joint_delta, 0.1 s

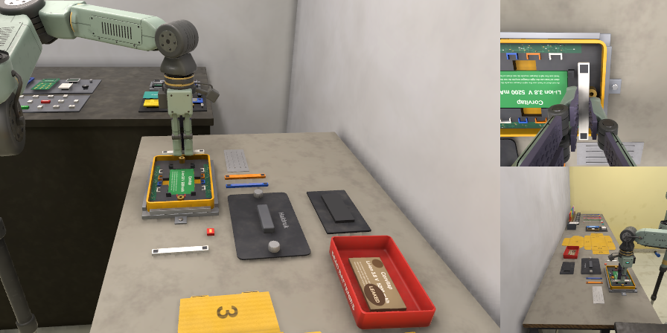R joints -98 108 82 127 71 86 -29, 541 199 69, 0 1 -100, 0 100 1, 11. Torso joints 615. Base. Camera 566 -630 459, 14 87 -47, 99 -14 3

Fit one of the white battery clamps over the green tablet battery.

R518502503537497483447489
